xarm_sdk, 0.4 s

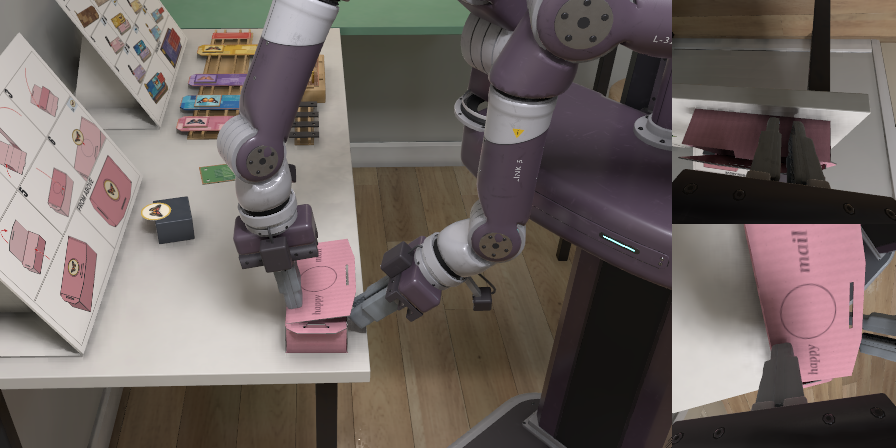R 424 -207 61, -14 12 -98, -77 61 18, 0. L 352 -152 30, 43 -55 -72, 79 61 0, 13. Base. Camera 874 397 726, -53 -61 -59, -76 65 1
right.set_servo_cartesian([424.0, -206.9, 61.2, 169.4, 0.1, -128.4])
right.set_gripper_position(0)
left.set_servo_cartesian([352.2, -151.9, 29.7, -179.9, 44.2, 127.8])
left.set_gripper_position(118)
base.move(0.0, 0.0, 0.0)

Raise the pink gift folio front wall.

right.set_servo_cartesian([415.0, -201.0, 54.9, 179.0, -0.2, -128.1])
right.set_gripper_position(2)
left.set_servo_cartesian([351.0, -151.2, 22.8, -180.0, 44.4, 127.7])
left.set_gripper_position(121)
